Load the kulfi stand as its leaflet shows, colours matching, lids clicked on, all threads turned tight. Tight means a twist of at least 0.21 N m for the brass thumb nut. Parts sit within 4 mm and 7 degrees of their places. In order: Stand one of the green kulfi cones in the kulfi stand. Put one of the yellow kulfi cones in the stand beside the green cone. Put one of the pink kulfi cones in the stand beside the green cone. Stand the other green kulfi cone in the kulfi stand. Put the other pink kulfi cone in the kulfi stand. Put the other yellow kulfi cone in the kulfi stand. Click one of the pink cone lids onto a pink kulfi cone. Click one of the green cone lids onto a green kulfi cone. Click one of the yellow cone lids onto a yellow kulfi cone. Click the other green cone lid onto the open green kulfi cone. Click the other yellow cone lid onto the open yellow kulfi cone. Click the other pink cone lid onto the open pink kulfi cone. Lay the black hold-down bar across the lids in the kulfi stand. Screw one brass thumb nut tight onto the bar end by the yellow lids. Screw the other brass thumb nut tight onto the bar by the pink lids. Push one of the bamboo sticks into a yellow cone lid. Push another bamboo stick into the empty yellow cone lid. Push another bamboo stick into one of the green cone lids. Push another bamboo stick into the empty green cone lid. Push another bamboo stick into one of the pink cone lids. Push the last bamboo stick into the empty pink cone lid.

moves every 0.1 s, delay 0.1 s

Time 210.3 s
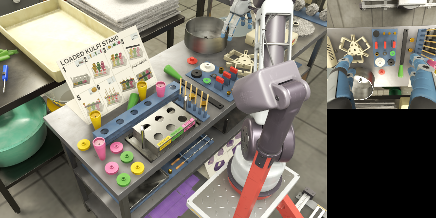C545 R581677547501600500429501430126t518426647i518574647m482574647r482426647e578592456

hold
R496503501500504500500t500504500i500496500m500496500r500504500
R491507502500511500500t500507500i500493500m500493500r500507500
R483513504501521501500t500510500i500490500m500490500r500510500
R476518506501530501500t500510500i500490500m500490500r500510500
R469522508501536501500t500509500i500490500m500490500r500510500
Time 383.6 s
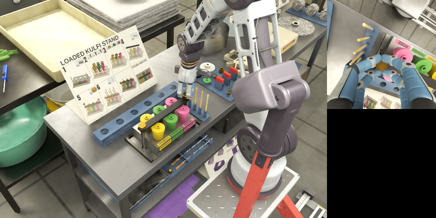C545 R525714482500600500452500412000t519494644i518506644m482508644r482494645e553578430

R501499500500555500500m500484493
R501499500499555500500i500485493
R500499500499555500500
R501499500499555500500
R501499500500555499500
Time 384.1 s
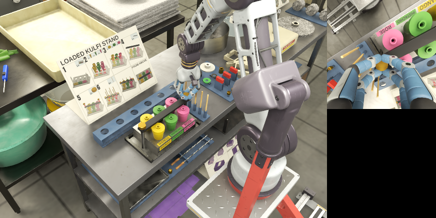C545 R525714482500600500400500490000t519494644i518506644m482507645r482494645e553579430

R501499500500555499500i500486494m500485493r500513494
R501499501500555500500
R501499501500555500500
R501500500500555500500t499507497i500487494m500487494r500511495
R501500500500555500500i500488494
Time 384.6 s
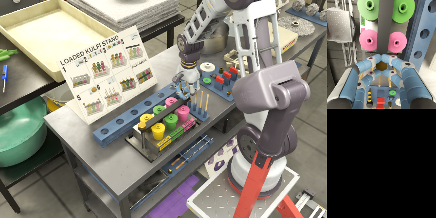C545 R525714482500600500436500577000t519493644i518506645m482507645r482494645e553579430

R501499500500556500500m500488495r500510496
R501500500500555500500t499506498i500489495m500489495r500509496
R501500500500555500500i500490496m500490496
R501500500500555500500t499506498i500491496m500491496r500508497
R501500500500555500500t499505498i500492497m500492497r500507498
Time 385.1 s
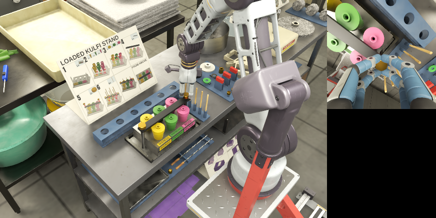C545 R525714482500600500528500596000t519493645i518506645m482507645r482494645e553579430

R501500500500555500500t499504498i500494497m500494497r500505498
R500500500500555500500t499503499i500496498m500496498r500504499
R500500500500555500500t499502499i500498499m500498499r500502499
R500500500500555500500t499501499i500499499m500498499
R500500500500555500500t500501500r500501500
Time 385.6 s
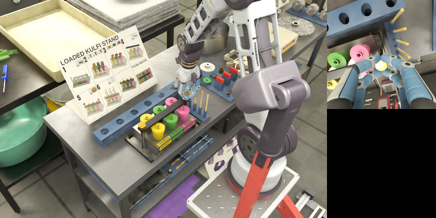C545 R525714482500600500595500530000t519492645i518506645m482508645r482493646e553578430

R500500500500554500500m500498499
R500500501500554500500t500504499i500495498m500495498r500504499
R500500501500554500500
R500500501500551500500t499502499i500497499m500497499r500502499
R501500500500532500500t499500500i500499500m500499500r500501500
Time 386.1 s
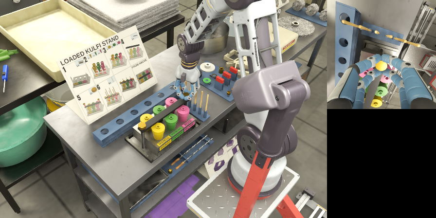C545 R525714482500600500584500446000t519493646i518507645m482508646r482493646e553578430

R501500500500511500500t500499500i500501500m500501500r500499500
Rt500499500r500499500
Rt500498500i500501500m500501500r500498500
Ri500502500m500502500r500498500
Rt500496500i500504500m500504500r500496500
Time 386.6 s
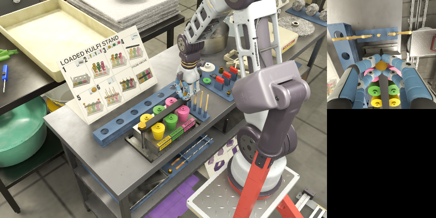C545 R525714482500600500566500425000t519491646i518507645m482509646r482492646e553578430

Rt500491500i500510500m500509500r500490500
R500500501t500491501i500512501m500510501r500488501
R500500501500489500500t500495501r500488501
R500500500500467500500i500503501m500503500r500494500
R500500500500450500500r500501500
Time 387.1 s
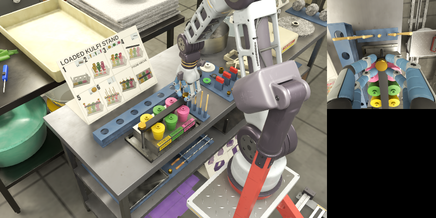C545 R525714482500600500574500433021t519482647i518519646m482519646r482479647e553578430

R500500500500443500500m500499500
R500500500500442500500
R500500500500442500500
R500500500500442500500
R500500500500442500500
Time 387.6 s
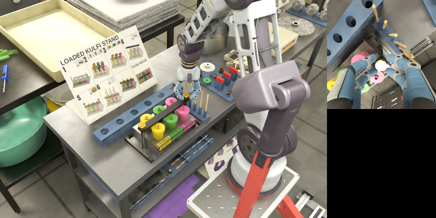C545 R525714482500600500596500528020t519482647i518518646m482518646r482482646e553579430

R500500500500442501500
R500500500500443501500
R500500500500443500500
R500500500501442500500
R500501500500442500500
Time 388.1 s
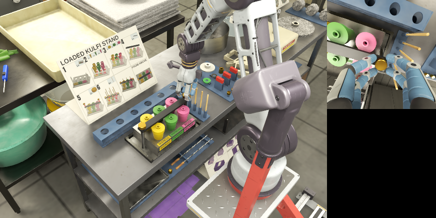C545 R525714482500600500525500597020t519482647i518518646m482518646r482482646e553579430

R500500500500442500500
R500500500500442500500
R500500500500442501500
R500500500500443500500
R500500500500443500500
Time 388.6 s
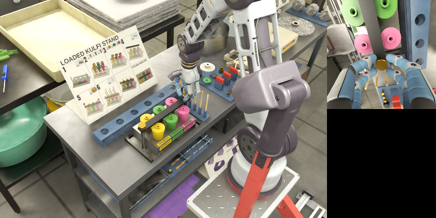C545 R525715482500600500429500570020t519482647i518518646m482518646r482482646e553579430

R500500500500442500500
R500500500500442500500
R500500500500442500500
R500500500500442500500
R500500500500442500500
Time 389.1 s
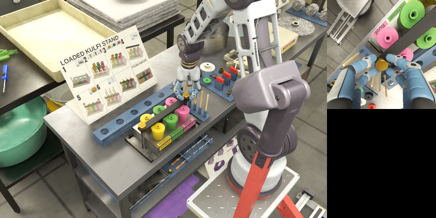C545 R525714482500600500403500474020t519482647i518518646m482518646r482482646e553579430

R500500500500442501500
R500500500500443501500t500503500i500498500m500497500r500503500
R500500500501443500500t500505500i500496500m500496500r500505500
R500500500501442500500t500505500m500496500
R500500500500442500500t500505500i500496500m500495500r500505500
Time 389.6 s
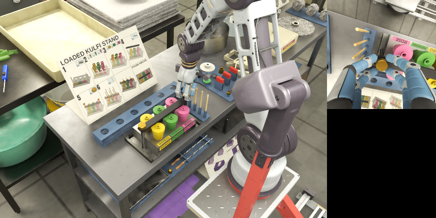C545 R525714482500600500473500404014t519485647i518516646m482515646r482485647e553579430

R500500500500453500500t499504500i500496500m500496500r500505500
R500500500500474500500i500496500m500496500
R500500500500502500500t500502499i500498499m500498499r500502499
R500500500500529500500t500506497i500493497m500492496r500508496
R500500500500547500500t500509495i500488494m500486493r500514493
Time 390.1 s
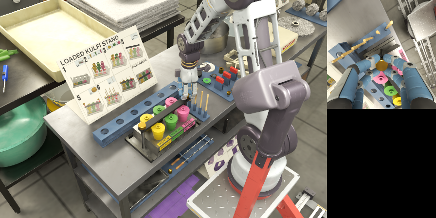C545 R525714482500600500522500402005t518490647i518511646m482512647r482489647e553579430

R500500500500553500500t500511495i500486494m500483493r500515493
R501500500500554500500t500510496i500486494m500484493r500515493
R501499500500554500500i500487494
R501499500499555500500
R500499500499555500500t499507497i500489495m500488495r500512495
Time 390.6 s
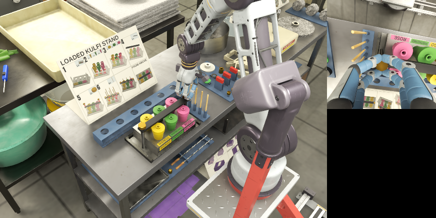C545 R525715482500600500430500429000t519496644i518506644m482506644r482495644e553579430

R500499500500554500500t499505498i500491497m500490496r500510496
R501499500500554499500t499504499i500493498m500492497r500508497
R501500500500554500500t499502499i500495498m500494498r500506498
R500500500499554500500t499501500i500497499m500495499r500504499
R500500500499554500500t499500500i500498499m500497499r500502499
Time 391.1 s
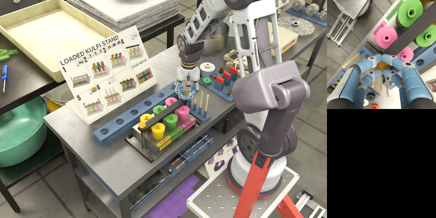C545 R525715482500600500400500509000t519495645i518507645m482507645r482494645e553579430

R500500501500554500500t499499500i500499500m500498499r500501499
R501500501500554500500i500500501m500498500r500501500
R501500500500554500500t499499500m500499500r500501500
R501501500500555500500i500501500r500501500
R501501500500555500500r500499500
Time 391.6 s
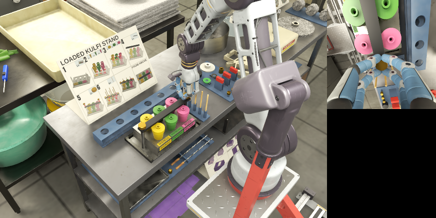C545 R525714482500600500460500592000t519493646i518507646m482508646r482493646e553579430

R501501500499554500500t500499500m500499500
R501501500499554500500m500500501
R501501500500554500500i500502501
R500501500500554499500t499500500i500501500m500499499r500501499
R500500500500554500500t499501500r500502499
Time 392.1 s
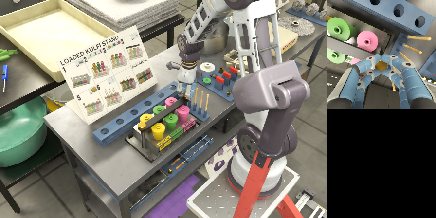C545 R525715482500600500553500585000t519492646i518508645m482508647r482492646e553579430

R500501500500554500500
R500500500500554500500t500502500i500498500m500496499r500504499
R500500500499554500500t500503499i500497499m500495498
R500500500500555500500
R500501501500555500500t499501500i500499500m500497499r500503499
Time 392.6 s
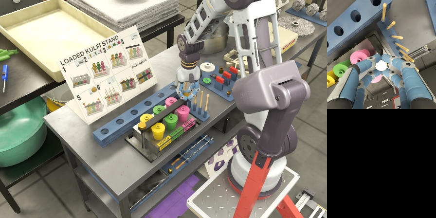C545 R525715482500600500600500504000t519493646i518507645m482508646r482493646e553579430

R500500501500554500500m500498499r500502499
R500500501499554500500t499500500i500501500m500499500r500501500
R500501500500544499500t500499500i500501500m500499500r500500499
R500501500500522499500t500496500i500504500m500503500r500496500
Rt500491501i500508501m500508500r500491501
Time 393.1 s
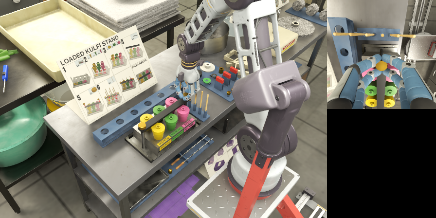C545 R525715482500600500567500426000t519492646i518508645m482508646r482492646e553579430

Rt500490500i500510501m500510500r500490501
R501500501t500493500i500509501m500509500r500490501
Ri500504501m500504501
R500500500r500498500
R500500500500489500500
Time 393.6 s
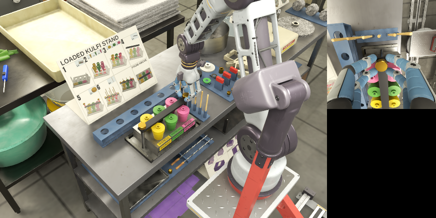C545 R525715482500600500567500425020t519482646i518518647m482518647r482481647e553579431

R500500500500468500500r500501500
R500500500500450501500
R500500500500443501500
R500500500500443500500
R500500500500443500500
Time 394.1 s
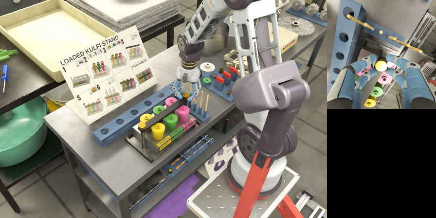C545 R525715482500600500599500487020t519482646i518518647m482518647r482482646e553579431

R500500500500442500500
R500500500500442500500
R500500500501442500500
R500500500500442501500
R500500499500442501500
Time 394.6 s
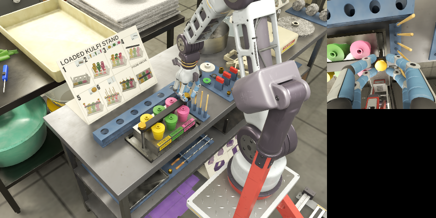C545 R525715482500600500561499579020t519482646i518518647m482518647r482482646e553579431

R500500500500442500500
R500500500500442500500
R500500500500443500500
R500500500500443500500
R500500500500442500500
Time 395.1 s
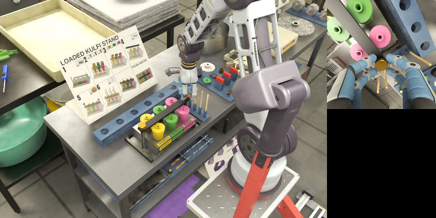C545 R525715482500600500464500593020t519482646i518518647m482518647r482482646e553579431

R500500500500442500500
R500500500500442501500
R500500500500442501500
R500500500500442500500
R500500500501443500500
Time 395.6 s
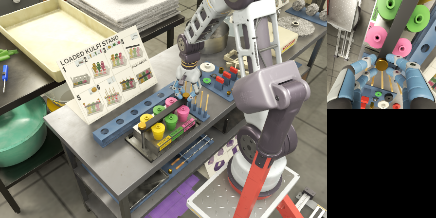C545 R525715482500600500401500515020t519482646i518518647m482518647r482482646e553579431

R500500501501443500500
R500500500500442500500
R500500500500442500500
R500500500500442500500t500502500i500496499m500496499r500503500
R500500500500442500500t500504500i500494499m500494499r500505500
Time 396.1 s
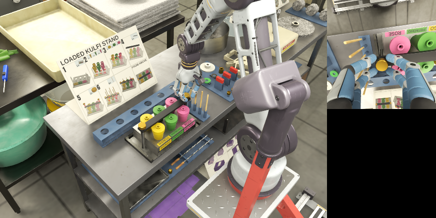C545 R525715482500600500436500423020t519482646i518518647m482518647r482482646e553579431

R500500500500442500500
R500500500500443500500t500504500i500496500m500495500r500505500
R500500500501453500500t500504500i500496500m500496500r500505500
R500500500500474500500t500504500
R501500500500502500500t500501499m500498499r500502499
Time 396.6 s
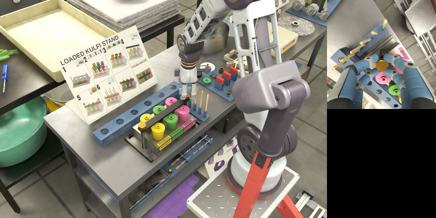C545 R525715482500600500524500403007t519488646i518511646m482511646r482489647e553579431

R501500500500530500500t500505498i500492497m500492497r500508497
R501500500500548500500t500509496i500485493m500484493r500515493
R500500500500555500500t500512495i500482491m500480490r500519491
R500499500500556500500m500482491
R501499501500557500500i500486493m500483492
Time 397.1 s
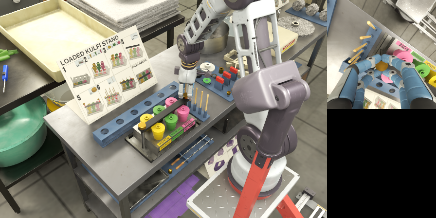C545 R525715482500600500471500404000t519493644i518506645m482507645r482493645e553579431

R501499501500557500500t499508497i500487494m500485493r500514493
R501499500500556500500t499507497i500488494
R500499500500556500500t499505498i500489495m500487494r500512494
R500499500499556500500t500504498i500491496m500489495r500510495
R501499501499556500500t500503499i500492497m500490496r500509496
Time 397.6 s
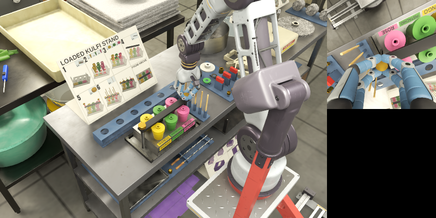C545 R525715482500600500402500482000t519494644i518506645m482507645r482494645e553579431

R501499501500556500500t499502499i500493497m500492497r500507497
R501499500500555500500i500494497
R500499500500555500500t499501500i500495498m500493498r500505498
R501499501500555500500m500494498
R501499501500556500500t500501500i500496499m500495498r500504499
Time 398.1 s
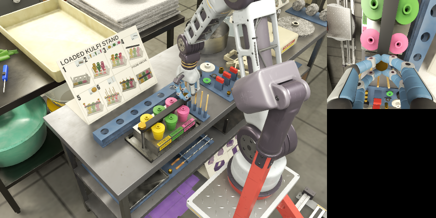C545 R525715482500600500431500573000t519493645i518506645m482508646r482493646e553579431

R501500500499556500500t500501500i500498499m500495498r500503499
R501500500499555500500i500499500m500496499
R501500500500555499500t499500500i500501500m500497499r500501500
R501499500500555499500i500502501r500499500
R501499500500546500500i500504502m500497499r500497501
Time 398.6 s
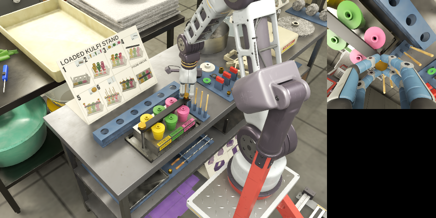C545 R525715482500600500513500599000t519491646i518504645m482509647r482495645e553579431

R501499500500526500500i500505502
Rt500502499
hold
hold
R500499500500509500500t500502500m500497499
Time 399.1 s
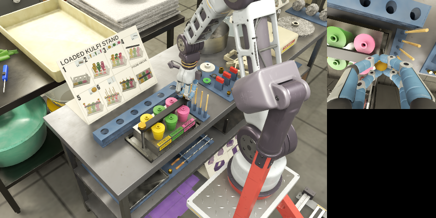C545 R525715482500600500551500586000t519489646i518503645m482510647r482495645e553579431

R500499500500516500500
R500499500500514500500
hold
hold
R500499501500494500500t500501499i500505501m500498499r500497501
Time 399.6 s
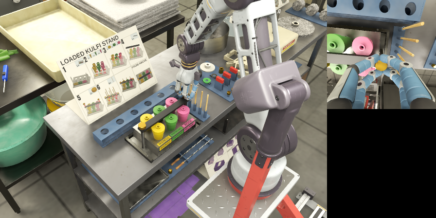C545 R525715482500600500563500578000t519489647i518503645m482510647r482496645e553579431

R500499501500487500500t500501500i500502501m500499500r500499501
R500499500500483500500t500499500i500500499m500501500r500500499
R500499500500483501500i500500499r500500499
R500500500500489500500t500498500i500500499m500502500r500500499
Rt500498500i500500499m500502500
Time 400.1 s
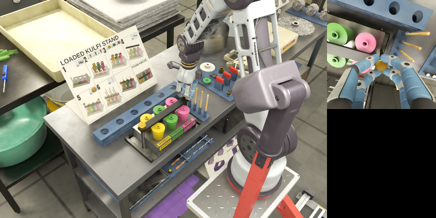C545 R525715482500600500541500591001t519488647i518506645m482511647r482493646e553579431

R500500500500500500500t500496500i500502500m500504500r500499499
Rt500494500i500509501m500506500r500492500
Rt500492500i500516501m500508500r500486500
R500499500t500495500i500518502r500484501
Ri500515501r500486501
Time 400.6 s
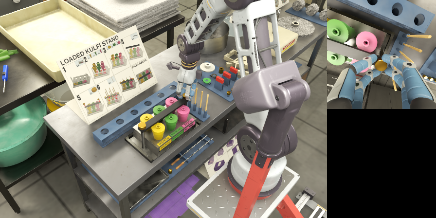C545 R525715482500600500540500592014t519482647i518512645m482516647r482488645e553579431

Ri500503501r500496501
R500493500i500498500r500502500
R500482500t500502499i500499500m500498499r500500501
R505471500i500498500m500498500r500502500
R512465499t500501500m500499500
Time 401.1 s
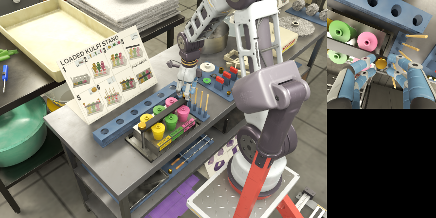C545 R525710482500600500540500592026t519480647i518522647m482519647r482477647e555576426

R526472498t500504499i500493498m500494498r500507498
R541488498500499500500t500501500i500498500m500499500r500502500
R549504498t500501500i500498500m500498500r500501500
R550512497t500505499i500493498m500493498r500507498
R537516497t500499500i500499500m500501500r500501500
